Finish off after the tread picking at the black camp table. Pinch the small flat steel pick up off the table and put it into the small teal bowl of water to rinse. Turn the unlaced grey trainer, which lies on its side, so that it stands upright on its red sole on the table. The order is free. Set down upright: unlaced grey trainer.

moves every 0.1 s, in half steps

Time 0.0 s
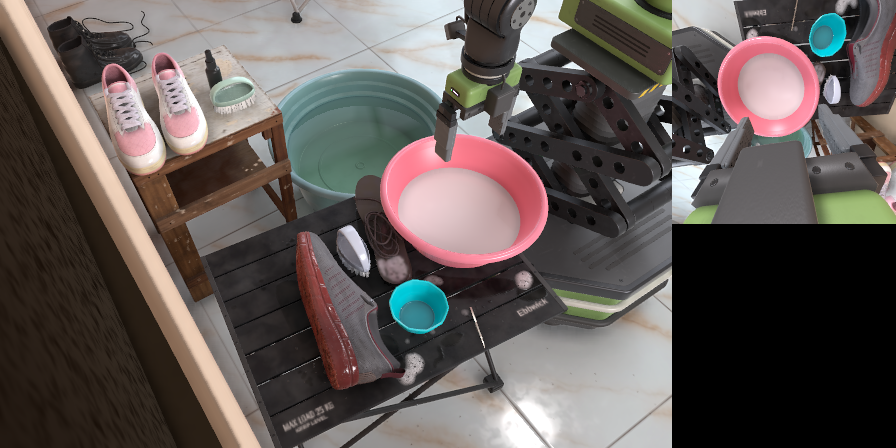C553 R547652399500600500415500448094e584543419

R500498502
R500504502
R500516502e500518500
R502532500e500534500
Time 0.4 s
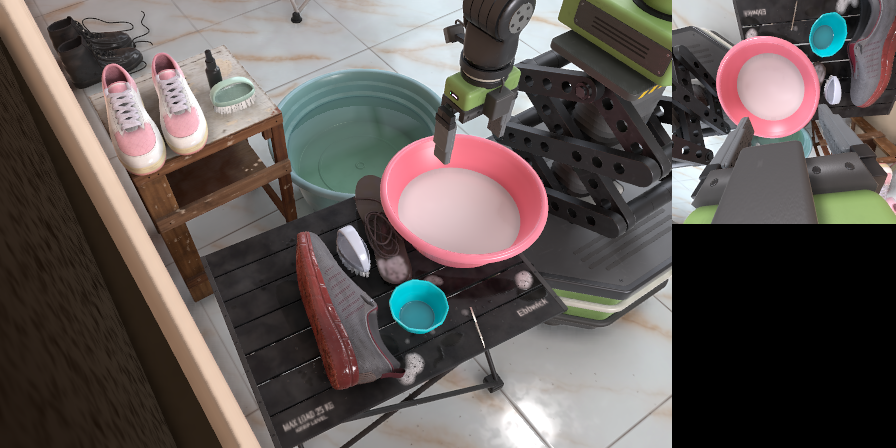C553 R547653399500600500415500448094e583545419

R502540501e502542501
R500530500e502534501
R500514502e502518501
hold
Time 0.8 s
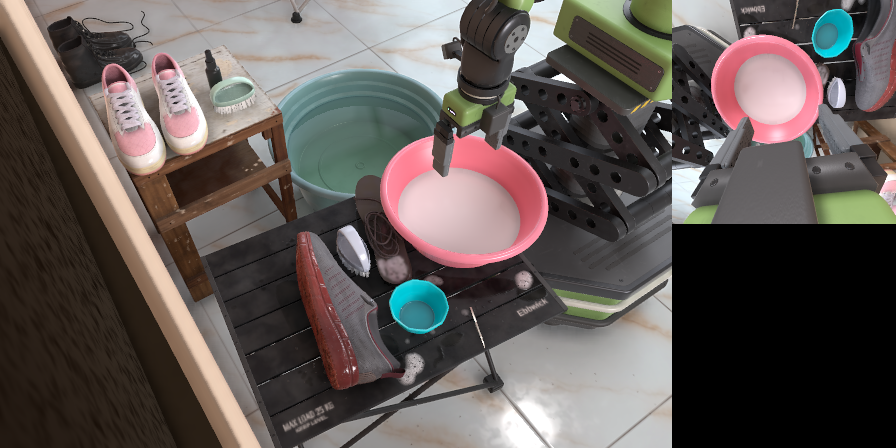C553 R547660399500600500415500448094e584552419

hold
hold
hold
R505518478500506500490
R509540453499512502476
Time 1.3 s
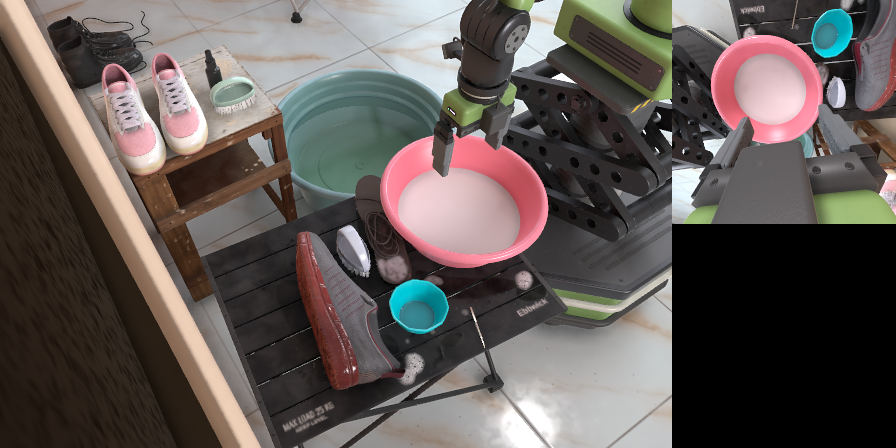C553 R547661398500600500414500449094e583553418

R512560431499518502500
R514568422499520502462
R513572419499522502500
R515572418497522503460
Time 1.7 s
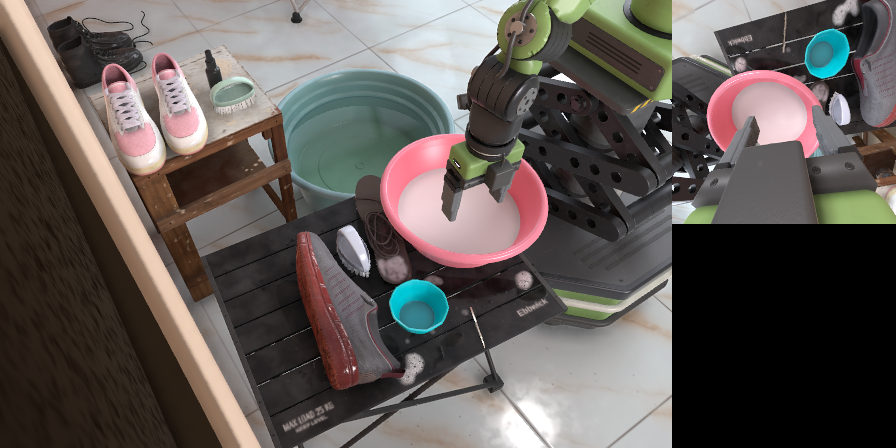C553 R550675382499600500408499461070e582566409

R513572419497522503473
R515574420497522503476
R513578425497520503500
R511584436497518503495
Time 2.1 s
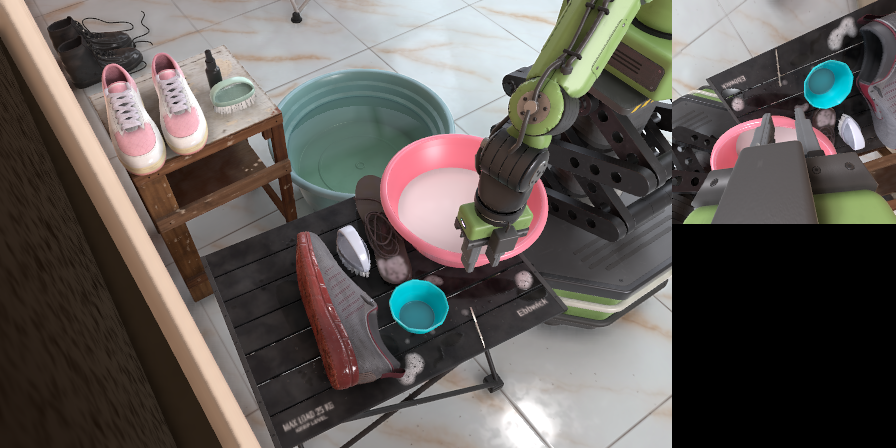C553 R552691366497600498403497476031e583584399

R508594449497514503500
R506598464499510502500
R504586481
R502566493
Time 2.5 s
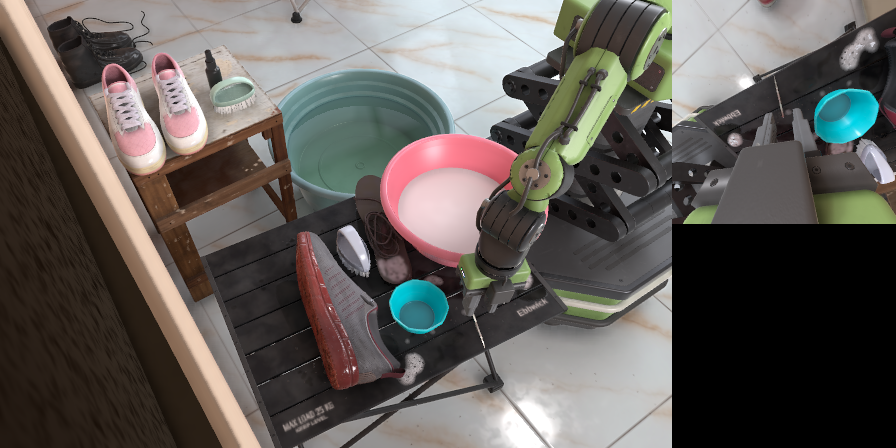C553 R554710358496600498401496483026e586607396

R500534498
R498510500498500500500
R498498500
hold
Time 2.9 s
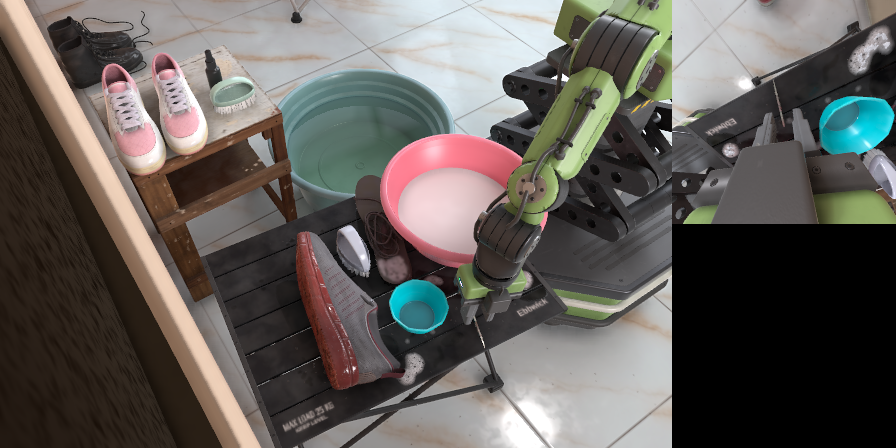C553 R553715357496600498401496483026e587613396

R502500500500500500496
R505512495498500500500
R510524489497500503500
R510528489
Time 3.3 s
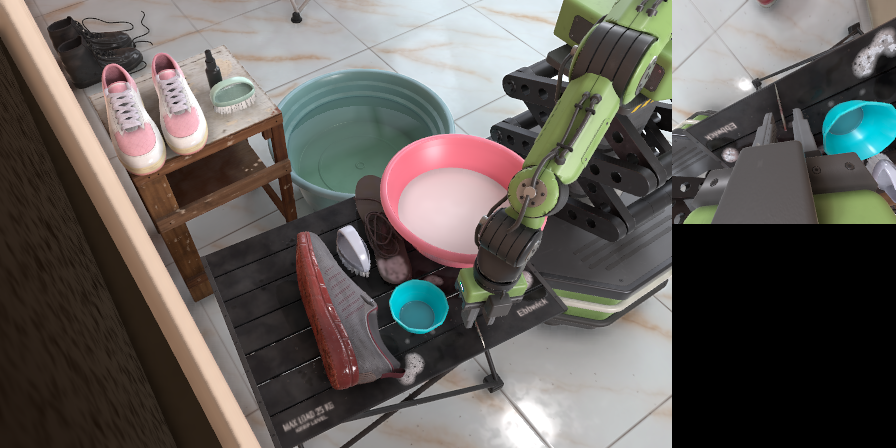C553 R554717357496600497401496483026e588616396

R505522495
R502518500
R502512500
R502506500
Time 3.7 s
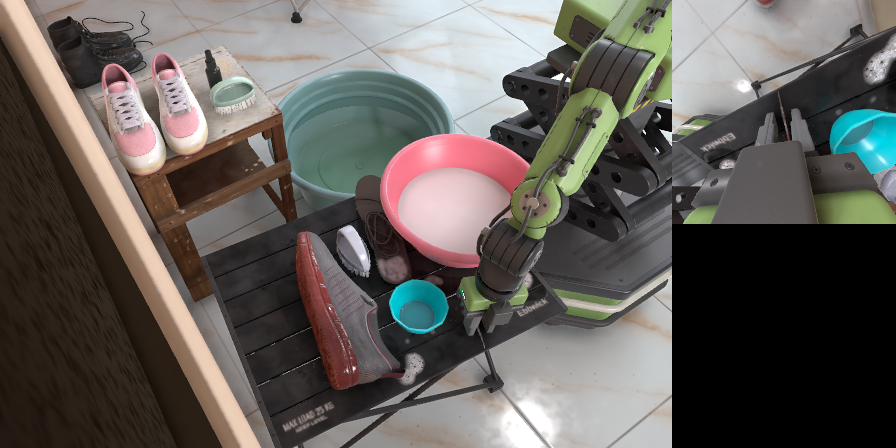C553 R555722355495600497402495483022e590623397

R500500500
hold
R500500502498500500477
hold
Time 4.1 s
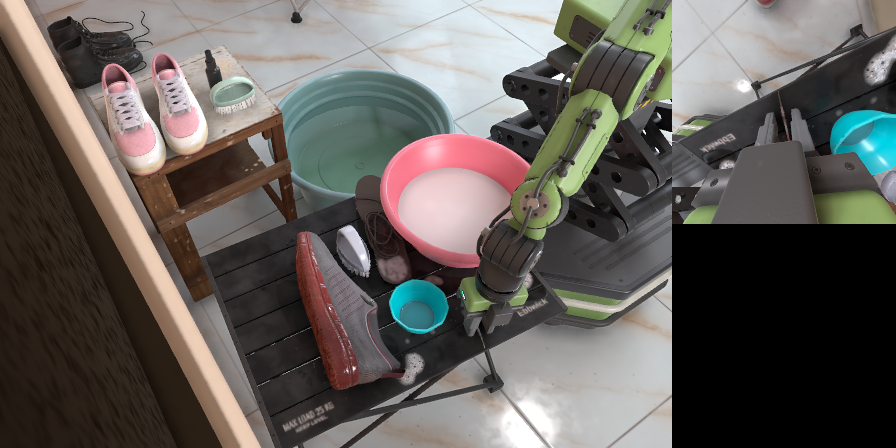C553 R555722355495600497402495483022e590623397

R500500502500500500500
hold
hold
R498500500
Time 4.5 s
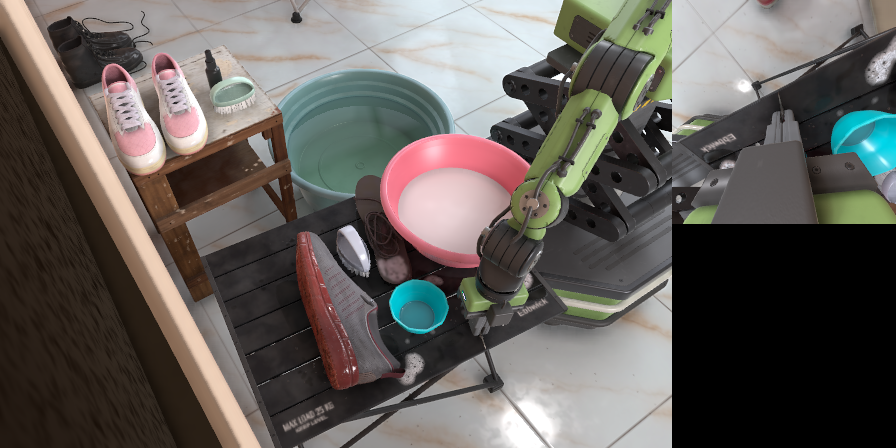C553 R555722355495600496402495483004e590623397

hold
hold
R496490501497510503500
R490482502493520506500
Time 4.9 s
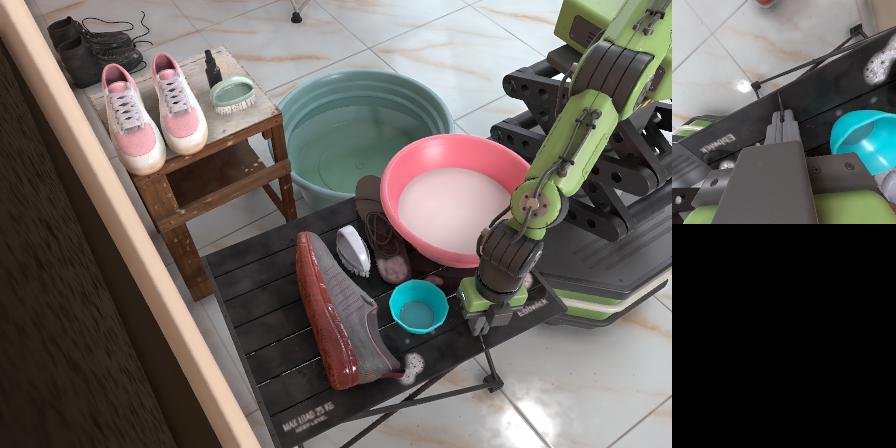C553 R555722355494600496401494486004e589622397

R486470501491528506500
R484466502489532507500
R482462502490536509500
R483464504490536509500
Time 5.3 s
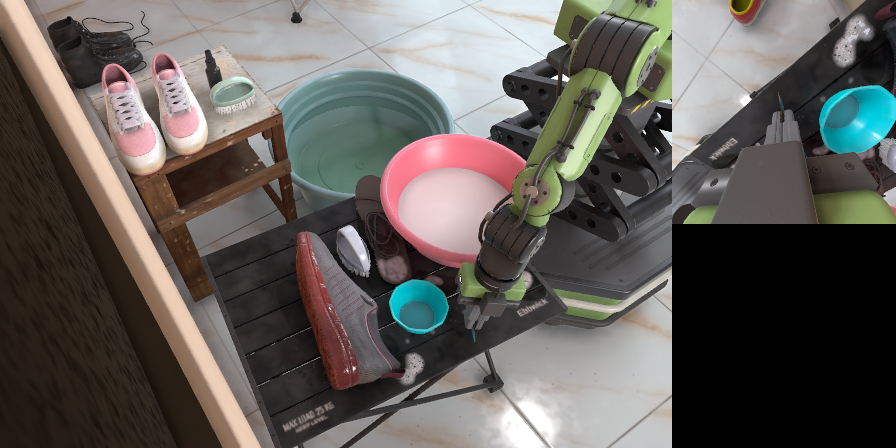C553 R552717355489599491401489505004e586611396

R482464502490536509500
R483464504490536509500
R483466504490536509500
R483468504490536509500e490472509
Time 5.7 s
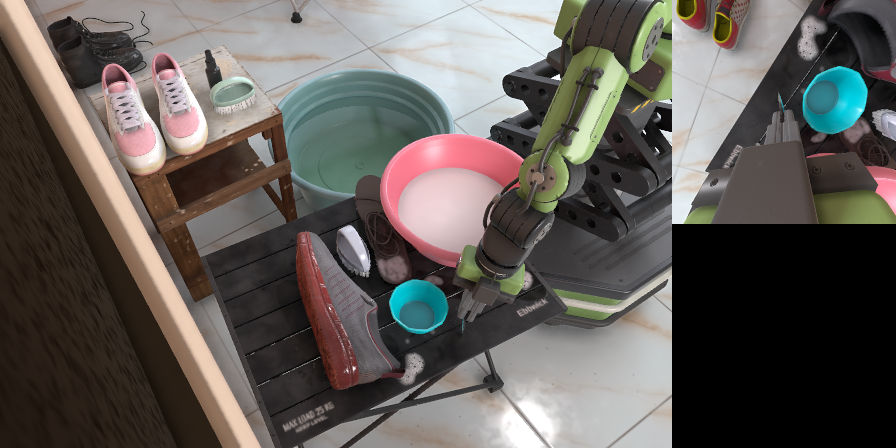C553 R548710356479597488407484534004e584603397

R480472503490536509500
R480474503490536509500
R481482505490536509500
R481486507490536509500
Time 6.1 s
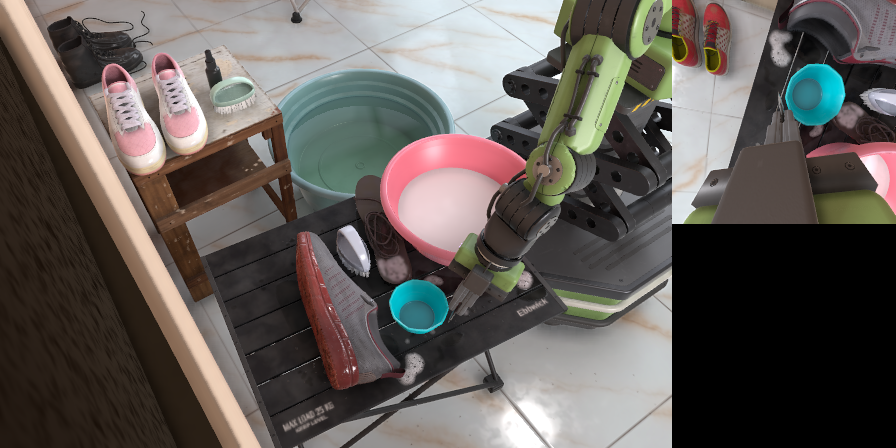C553 R544705357470595488421482558004e583599398

R479492505490534509500
R479494505490534509500
R479498505490536509500
R479496505490536509500
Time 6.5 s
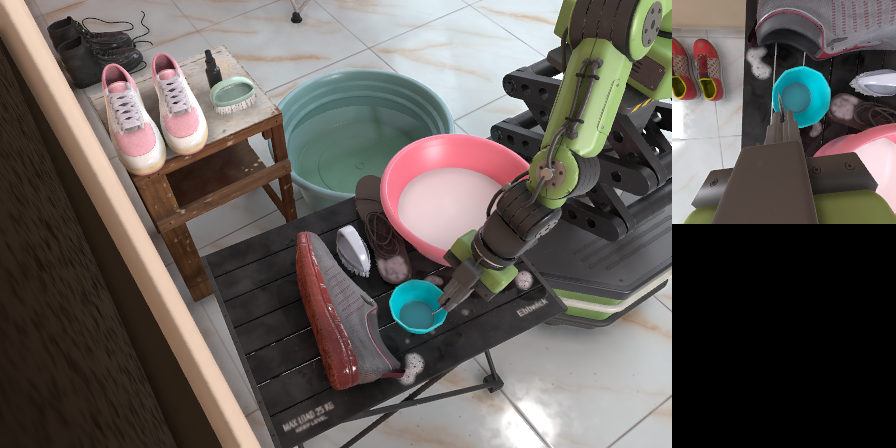C553 R539704358461592490439483577004e583601397

R479496505490536509500
R479496507490536509500
R479496507490536509500
R479496507488536509500
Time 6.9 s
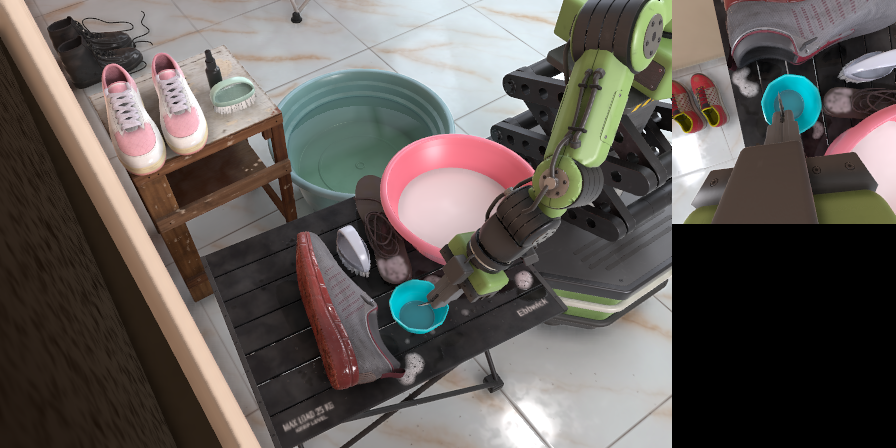C553 R535704359455589494459485590004e585605396

R479496507488536509500
R479496507490534509500
R479496507492534508500
R479496507490534509500
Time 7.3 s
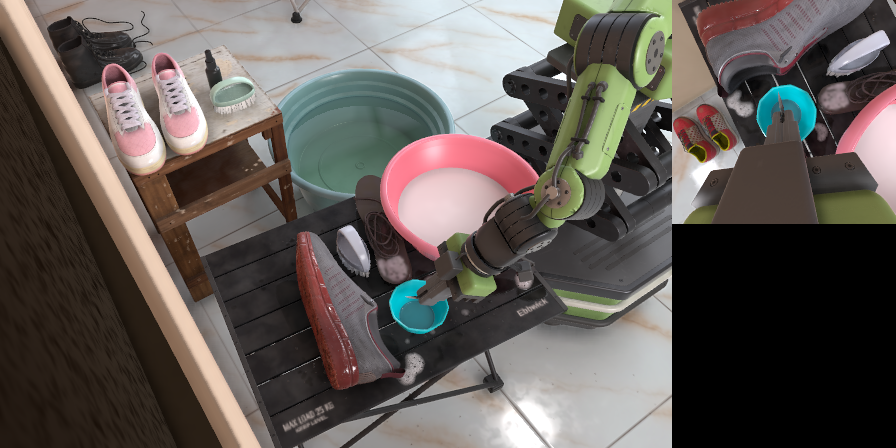C553 R530704360448585501487491599004e588611395

R483496506492530508500
R489496505493522506500
R495496503497512505500
R499496502499504502500
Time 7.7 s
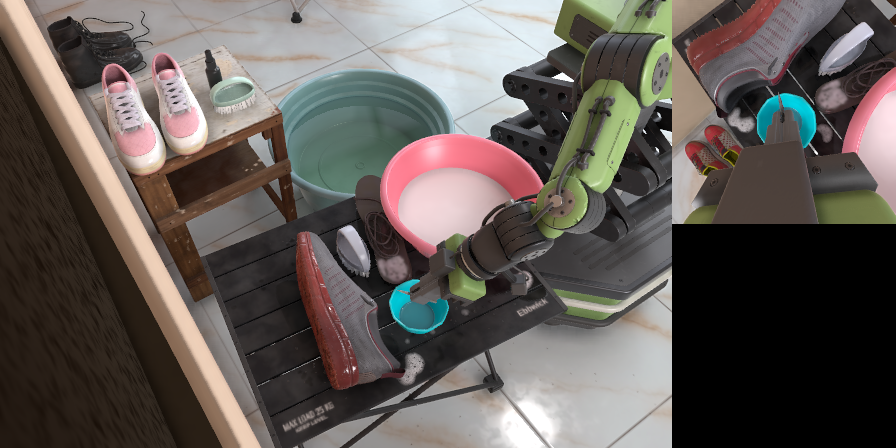C553 R527704361445583505503496600004e591617394

hold
hold
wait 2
R500496502
R500494502
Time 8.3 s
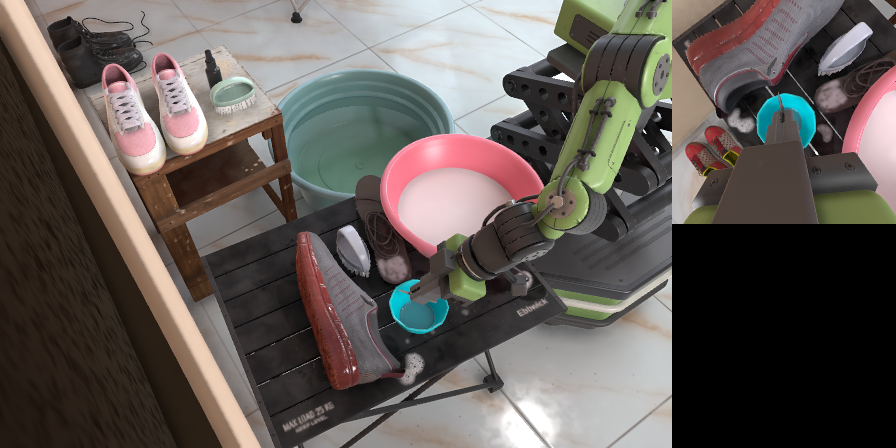C553 R528704361445583505503496600004e591617394

hold
hold
hold
R498520500
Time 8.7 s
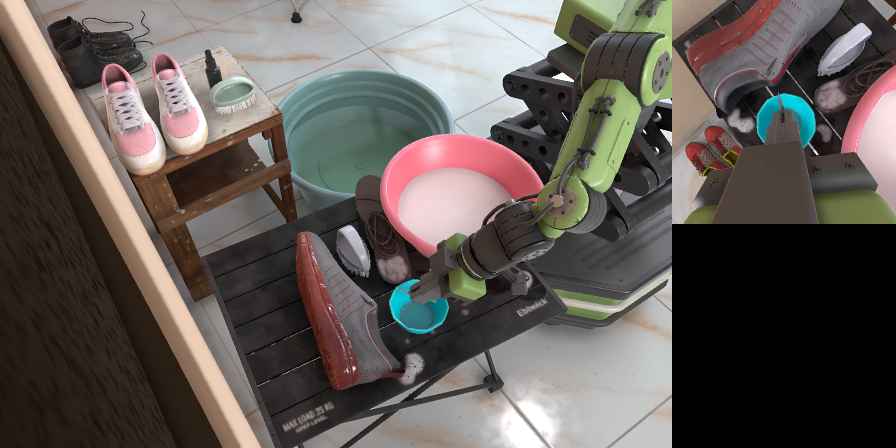C553 R527703361445583505504496600004e591616394

R498542500
R500552502e540598513
R501542498
R501532496
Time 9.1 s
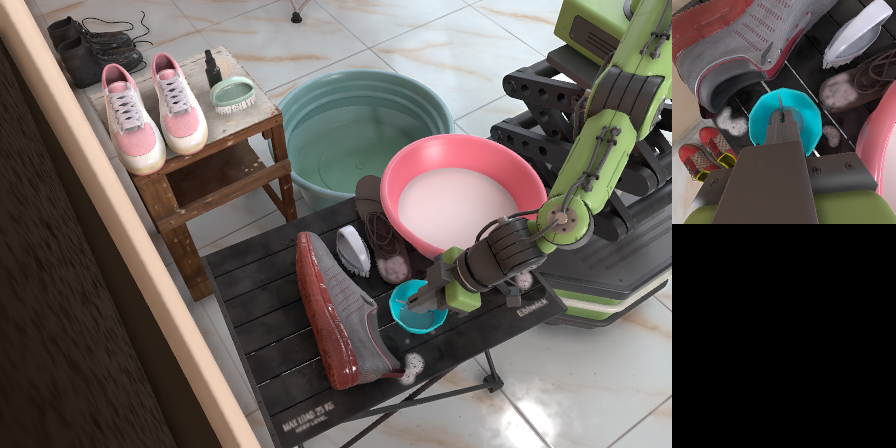C553 R527713361445583506504496600004e597632396

R501522498500500498510
R500512502500500498500
hold
hold
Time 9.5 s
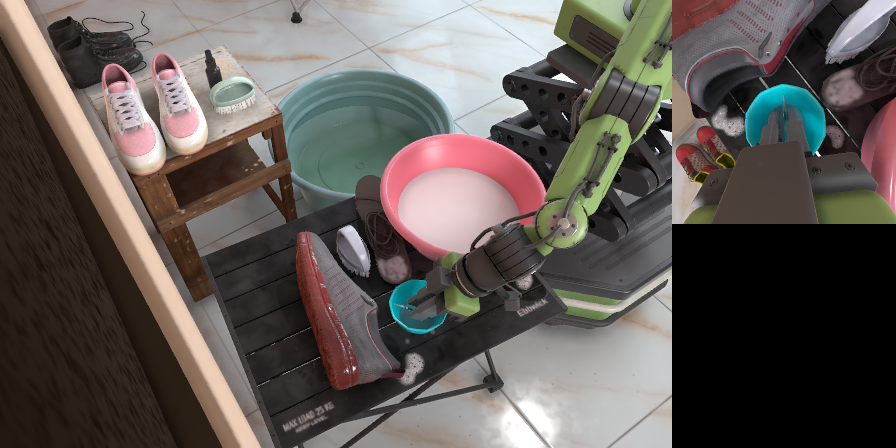C553 R527716361445584506504496600014e598636398

hold
R500496500
hold
hold
hold
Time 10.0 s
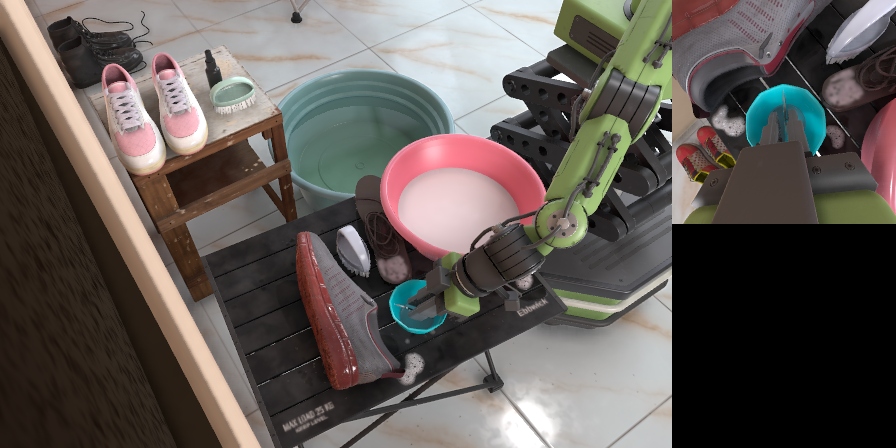C553 R527716361445584506504496600014e597636398

R500482502496504501500e491460482
R504464501492506500500e477422473
R510452498492506500500e468402477
R508452498487508499500
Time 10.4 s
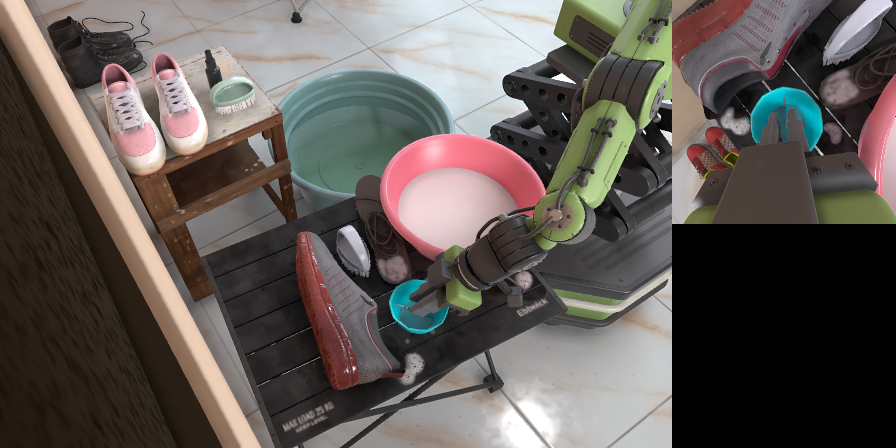C553 R528711361445584504507500600014e594624394

R503454497479516497500
R498462492470520497500
R494480491468522497486
R490492492468522497500
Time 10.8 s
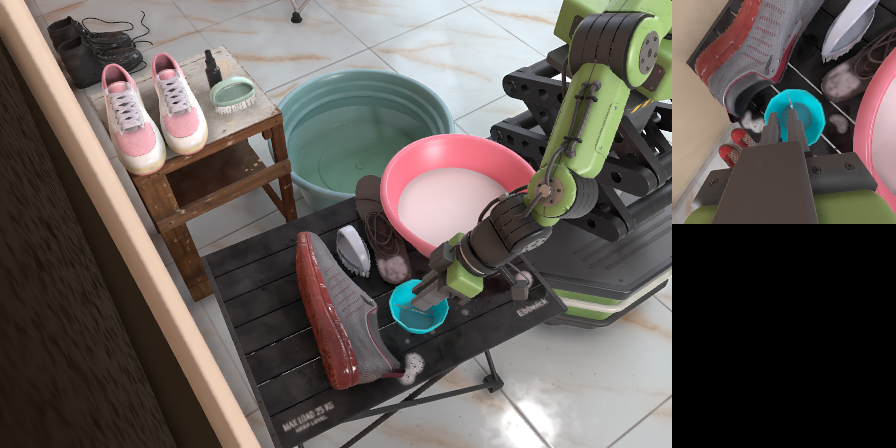C553 R528704359446584495519518597014e585610397

R488498493468522497500
R488496493468522497500
R488496493468520497500
R486494493468520497500
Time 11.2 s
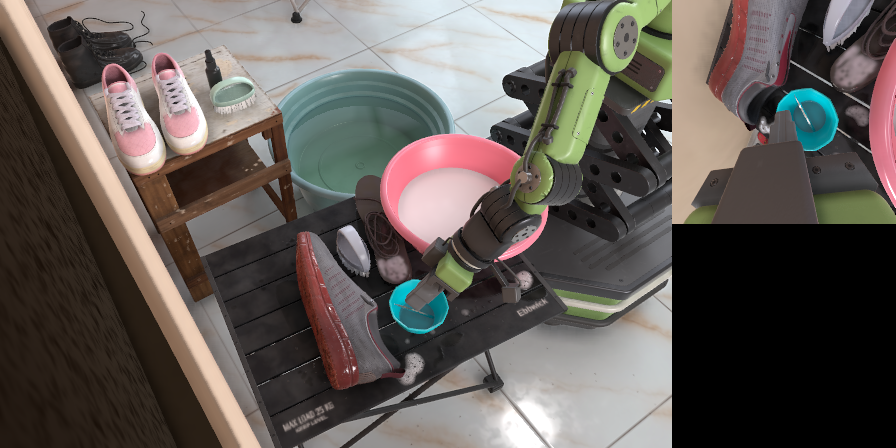C553 R525704357446583485534538586000e580609402

R486496493468522497500
R486496493468522497500
R488496493468520497500
R486496493468520497500
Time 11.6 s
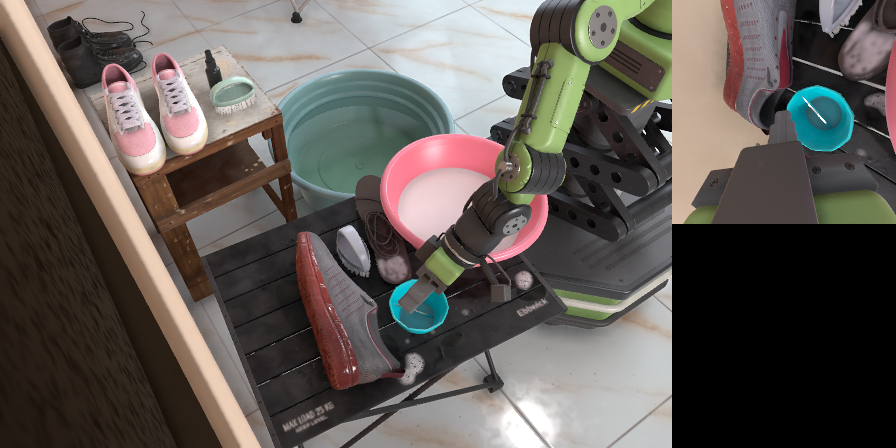C553 R522703356444579475547554570000e575609407

R488498493468522497500
R485500491469522499500
R484504492469522499500
R482508492468520497500
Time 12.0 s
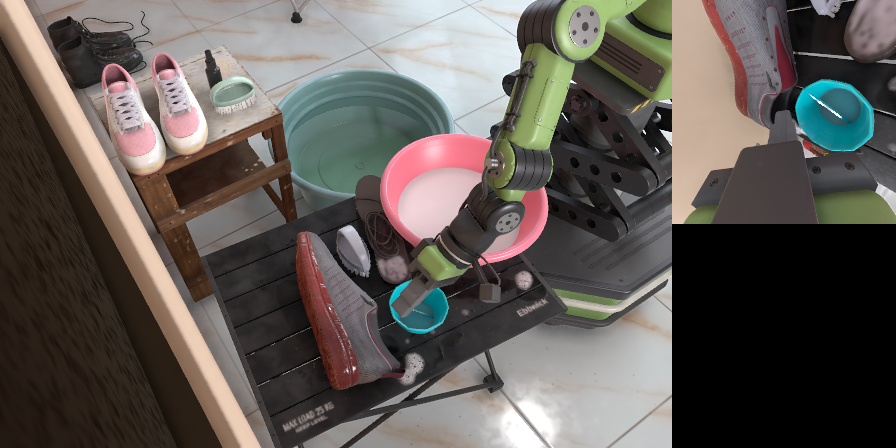C553 R520703354441574468556566551000e573613411

R480508493468520497500
R482508494473518498500
R486506495479516499500
R493502496485510499500
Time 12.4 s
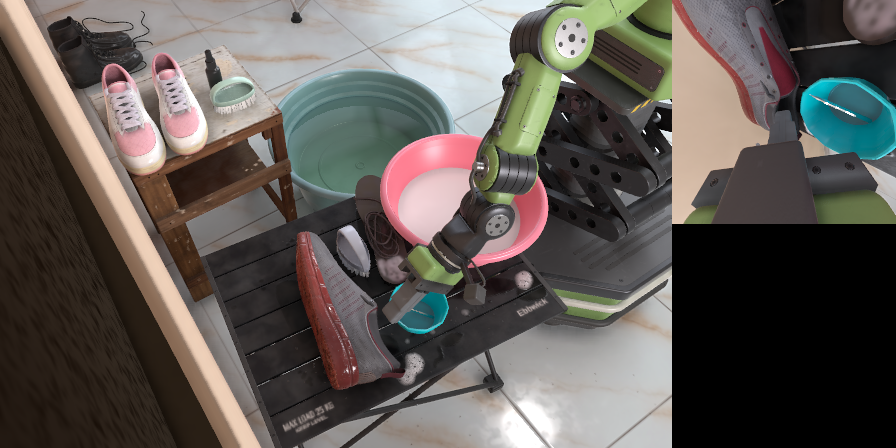C553 R516706353438568462562573529000e573619414

hold
hold
R500498500
R493506496
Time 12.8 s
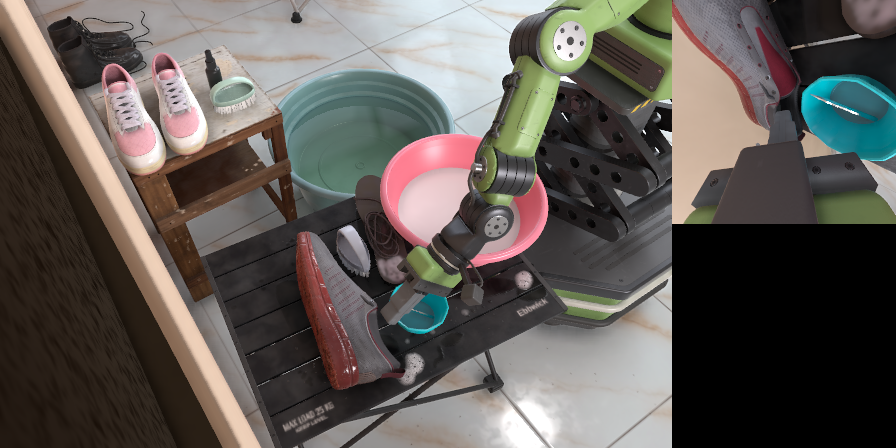C553 R515706352437567461563574523000e573620414

R487516491
R483522490
R483520488
R485516491
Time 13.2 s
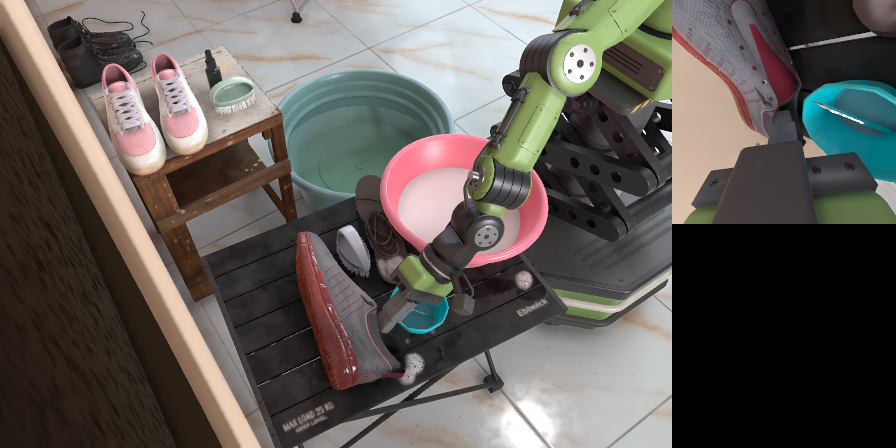C553 R511710350437567461563574524000e578628411

R491508496
R489496498499498504500
R486488501500496510500
R483488508503496514500
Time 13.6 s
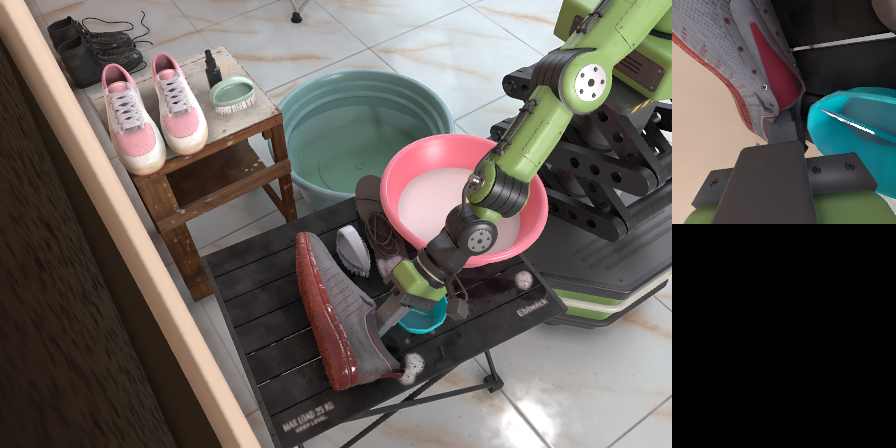C553 R509711349435565460561575525000e582633410

R483486514504498516500
R483486516506498515500
R487486515508498515512
R493492514508498517500
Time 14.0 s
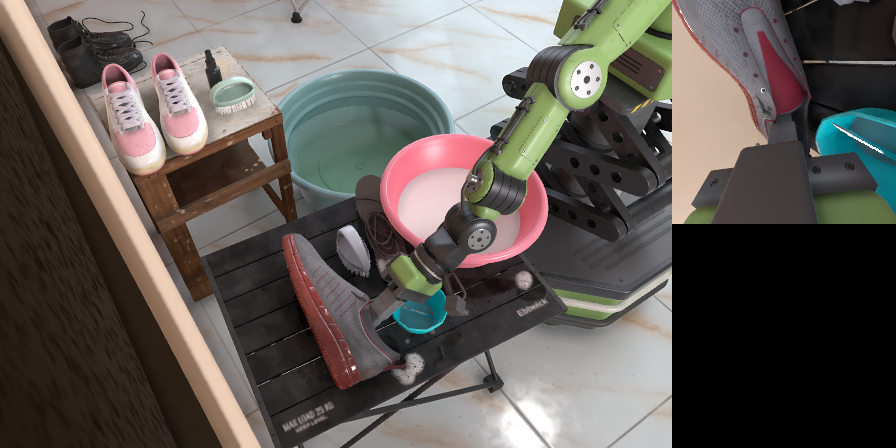C553 R506709352429560462552580529000e581632411

R497496513506498515500
R500500510
hold
hold
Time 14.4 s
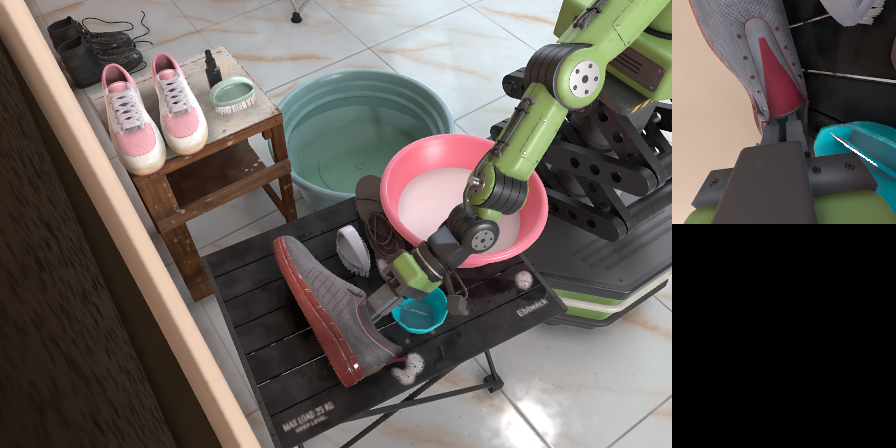C553 R505709354426556463546583532012e580632411

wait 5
R502496500
hold
hold
hold
R497496503503496505506
R491494506507494511500
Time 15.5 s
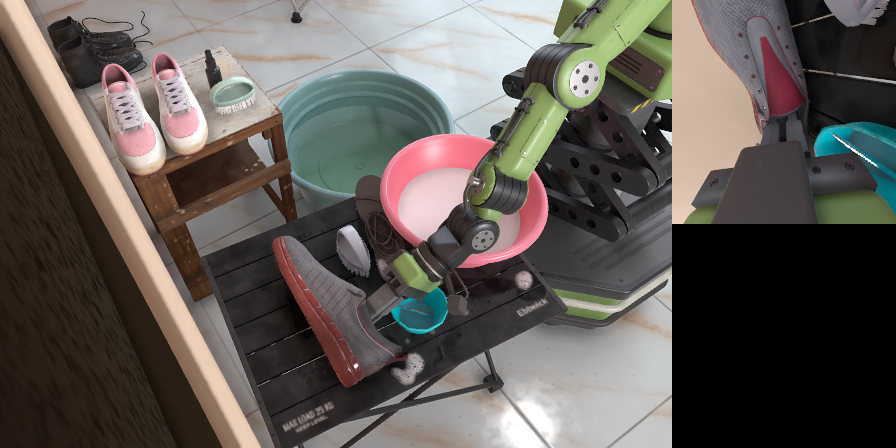C553 R505709354425555462544583534012e580632411

R486488510506494515500
R483482508504496516500
R483482506505498513500
R486484503505500511522
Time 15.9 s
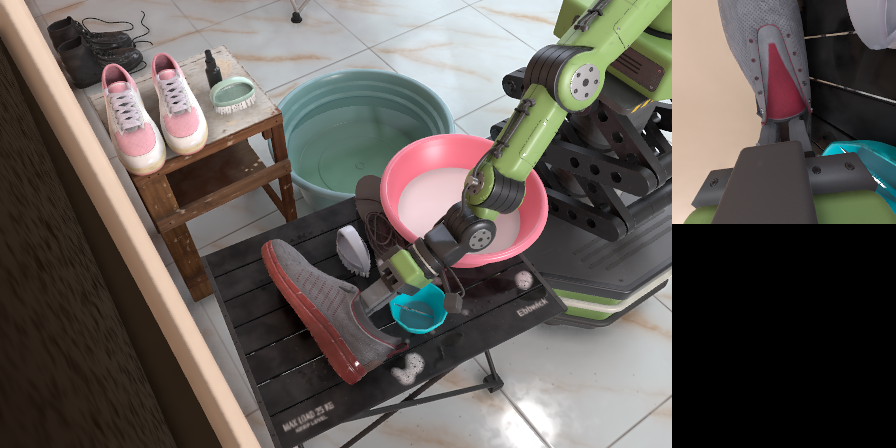C553 R502706355421549463535585538024e580633412

R492490502503500505500
R494494501
hold
hold
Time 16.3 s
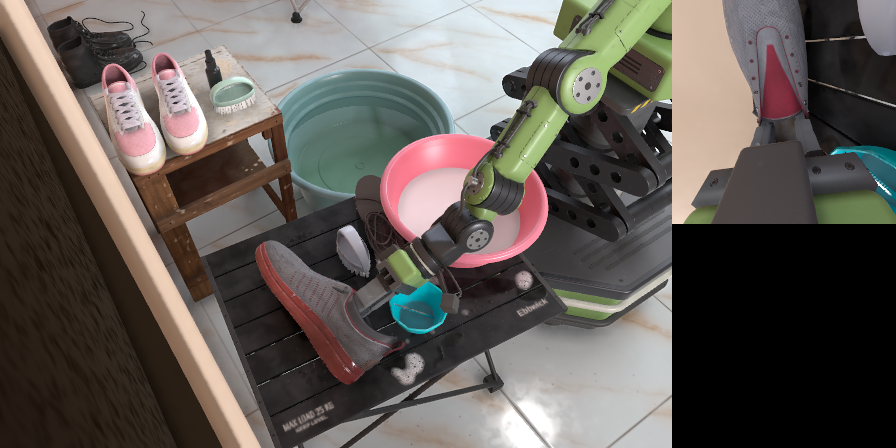C553 R500706355421549463535585539031e581634411

hold
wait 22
R501492504504498499500
R500488510507496494500
R499484521511496487500
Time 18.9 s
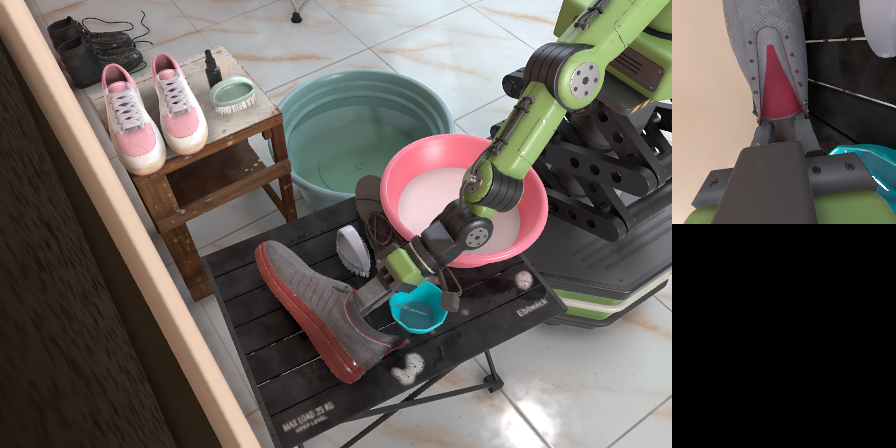C553 R501705356422551463536584541031e579630412

R500482527512494483500
R499482531514492480500
R496484536516490480500
R495484540518490481500
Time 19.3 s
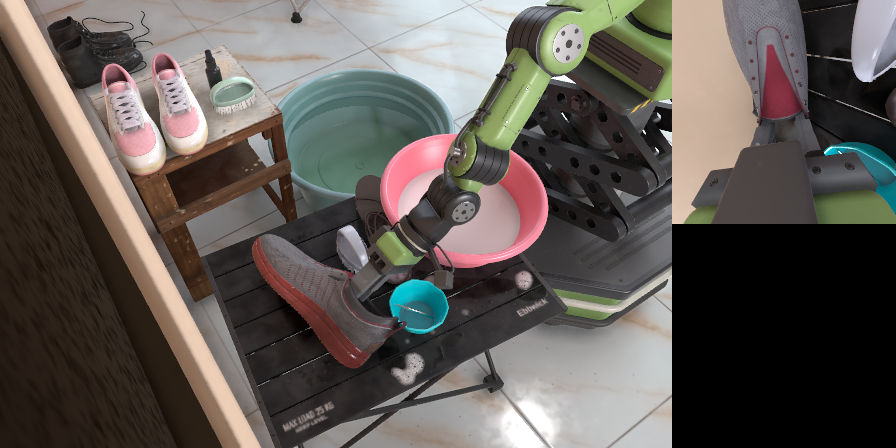C553 R500703362434566465546573551031e571618416

R496486542518490481500
R495488540518490481500
R495490538518488481500
R494492534517490484500
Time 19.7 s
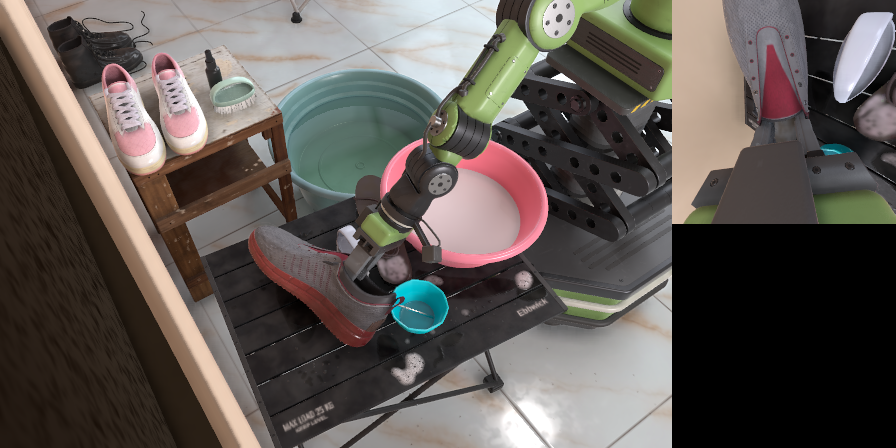C553 R500701370448580470551558564031e567611420

R495494528515492486500
R494498516514494488500
R495500505510498491500
R498500500505500497500
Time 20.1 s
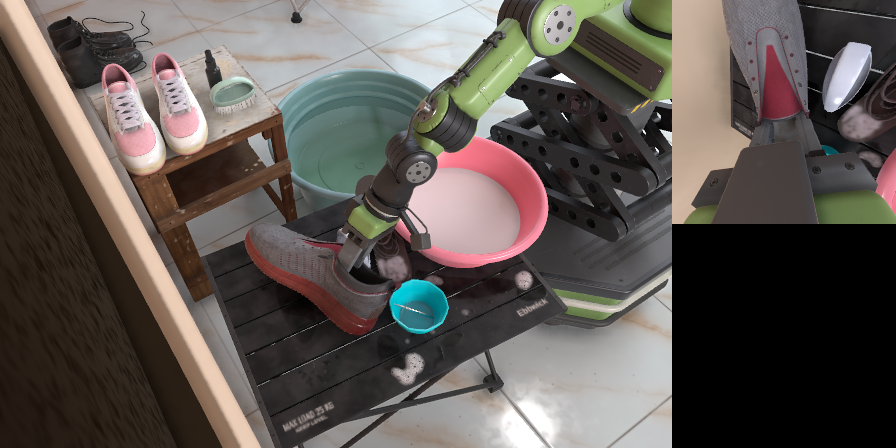C553 R498701374457587475554546571034e568614419

hold
hold
R502504501
R502506501
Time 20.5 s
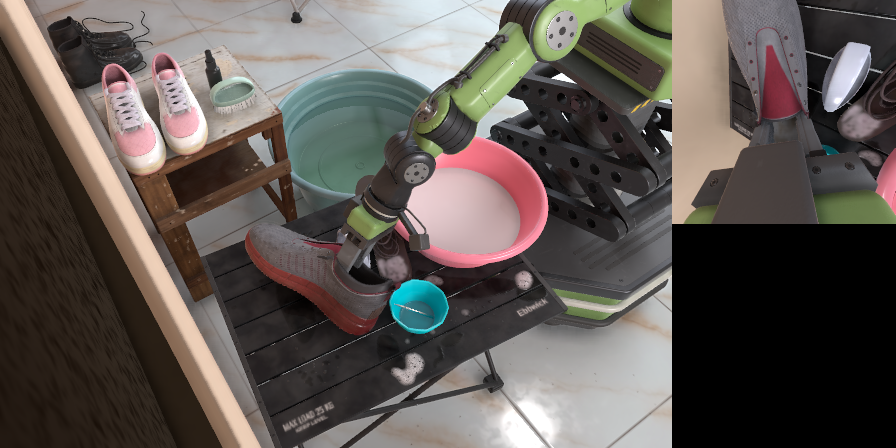C553 R498701374458587476554546571034e569615418

hold
hold
R502506501502500500490
R502506501502500500490
R502506501500500502490
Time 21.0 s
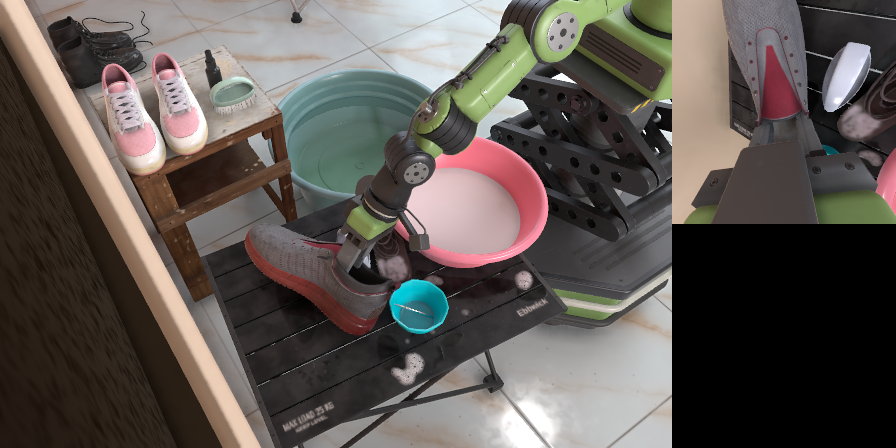C553 R498701374458587476554546571034e569616418

hold
hold
R502500500500500500486
hold
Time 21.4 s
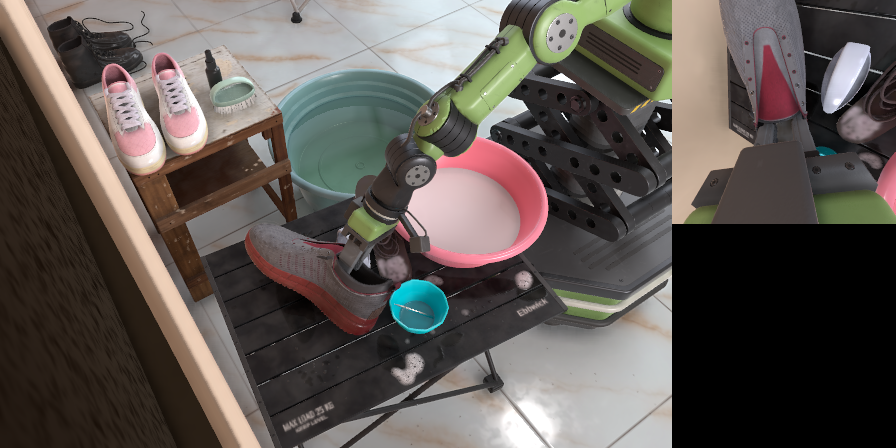C553 R498702374457587476554546571024e569616418

hold
hold
hold
hold
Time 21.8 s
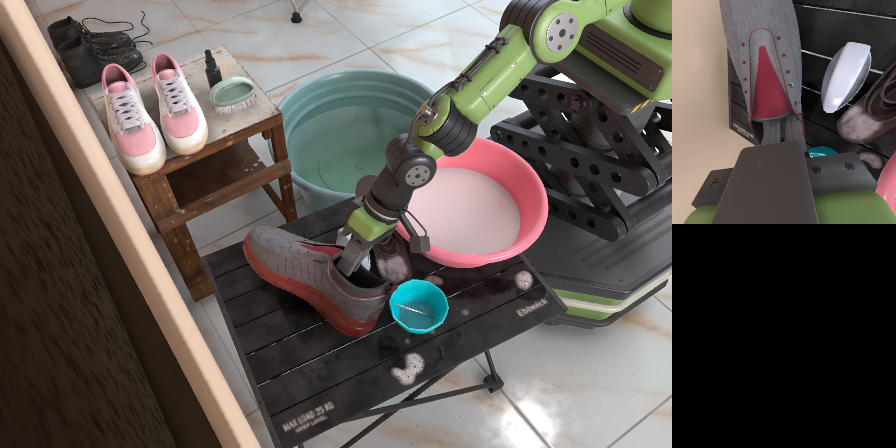C553 R498702374457587476554546571010e569616418

hold
R497498497496502501500
R493498487491506506500
R487496481486508512500
R482494478483506514500
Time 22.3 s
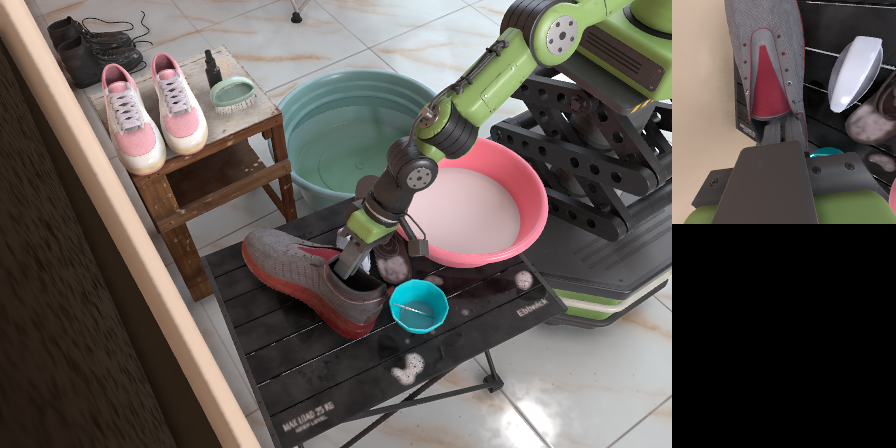C553 R497701372453584473554552566010e569617418

R479492480483504516500
R479492482484504518500
R480494484482504519500
R480494484481502517500
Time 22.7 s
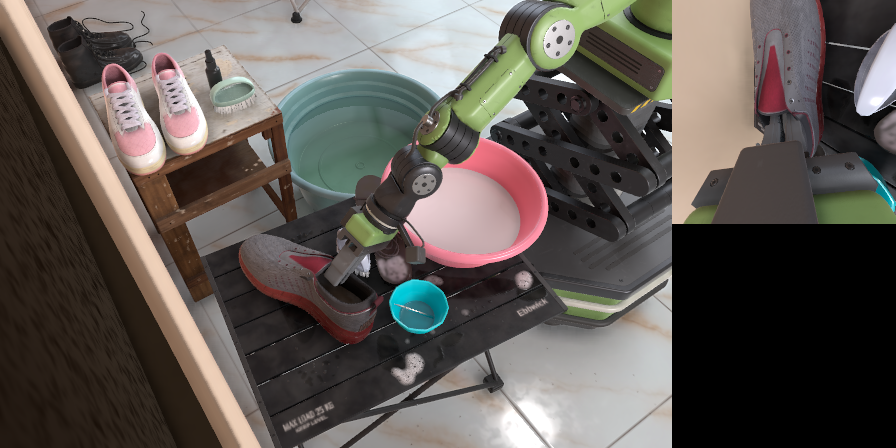C553 R493700368443575466549564559010e570620419

R483496488483502514500
R485498491486502512500
R490494492490502511500
R494490493492502508500
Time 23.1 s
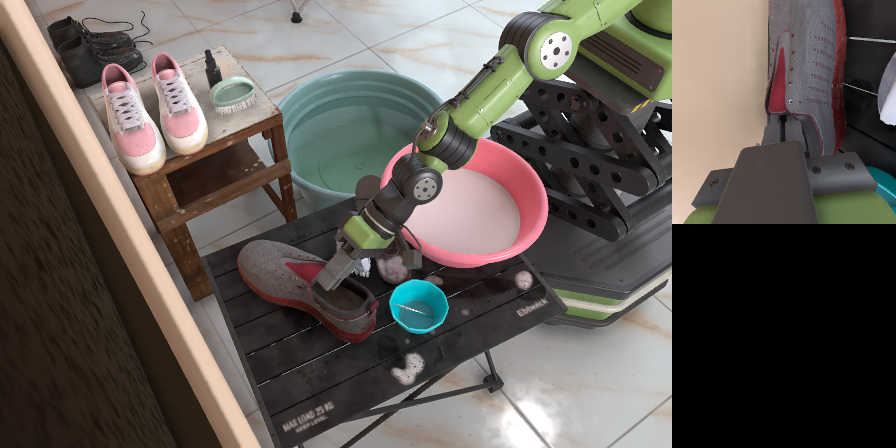C553 R489700365436565459543575551010e571625420

R497490497493502506500
hold
R500494500
hold
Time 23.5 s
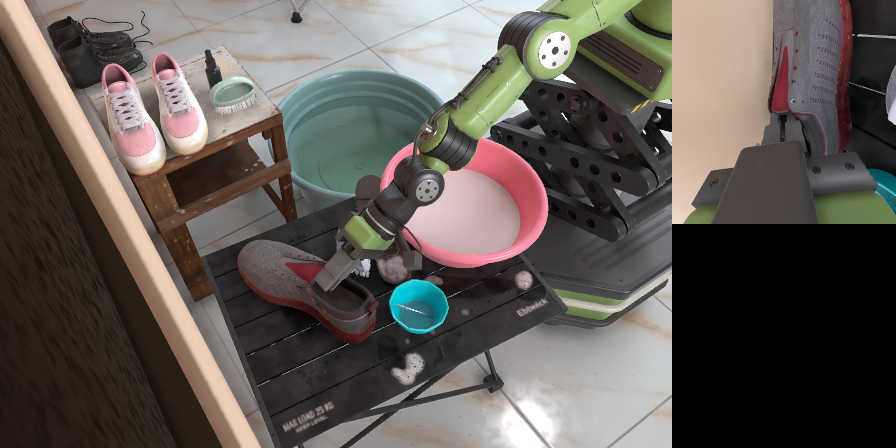C553 R489699364434562458542577548010e571625421

hold
hold
R510476508
R522452513500500500530
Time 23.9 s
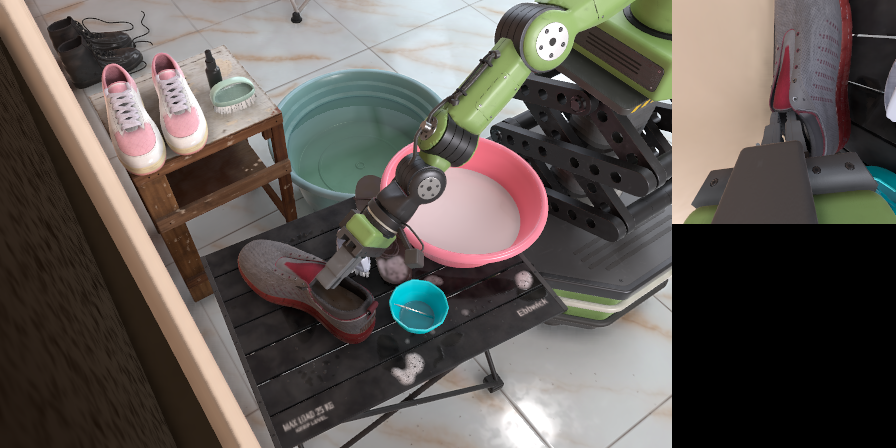C553 R490696365434562458541577548010e569622421

R532426523
R544416528e465378542
R544416530
R539426525
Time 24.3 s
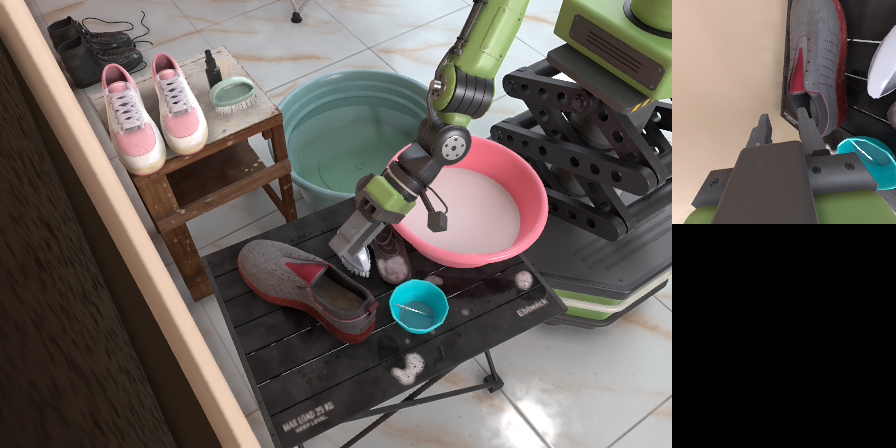C553 R498680371434562458541577548040e562597429

R524456515
R510478506
hold
hold
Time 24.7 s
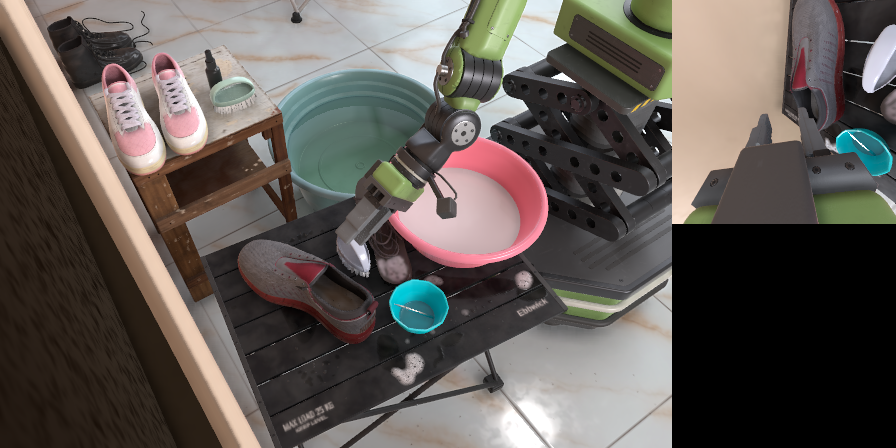C553 R500677372434562458542577548040e561590431

hold
hold
hold
hold
